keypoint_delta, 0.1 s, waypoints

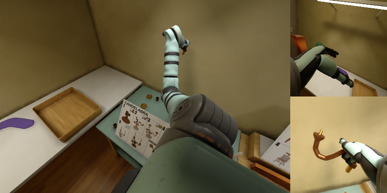R 230 304 710, 8 88 47, 91 -26 33, 0, tips 45 84 65, 19 39 47, 4 38 45. L -515 115 19, -21 44 87, 98 13 17, 81, tips 13 10 103, 18 -89 104, 3 -89 105. Base. Head -54 45. Camera 817, 0 71 71, 100 0 0

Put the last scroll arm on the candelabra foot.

R508632474495500501495500501t501501500i500502499m500503499 L501500499500500500500500499 B500500500 E502499
